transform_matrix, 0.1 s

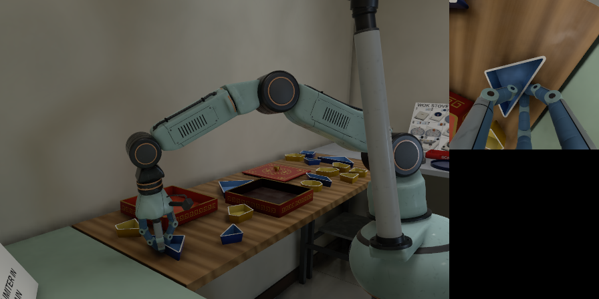R 334 505 24, -1 -16 -99, 9 98 -16, 4, tips 0 -12 147, 6 4 147, -8 5 147. Base. Camera -371 1061 447, 65 -73 -20, -75 -66 0
matrix: -0.995 0.095 -0.010 0.334 0.095 0.983 -0.156 0.505 -0.005 -0.156 -0.988 0.024; gripper: 0.004; thumb: 0.000 -0.012 0.147; index: 0.006 0.004 0.147; middle: -0.008 0.005 0.147
base: 0.000 0.000 0.000

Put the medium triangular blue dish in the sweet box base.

matrix: -0.995 0.095 -0.010 0.334 0.095 0.983 -0.156 0.505 -0.005 -0.157 -0.988 0.024; gripper: 0.006; thumb: 0.000 0.010 0.135; index: -0.015 -0.009 0.129; middle: 0.015 -0.009 0.130
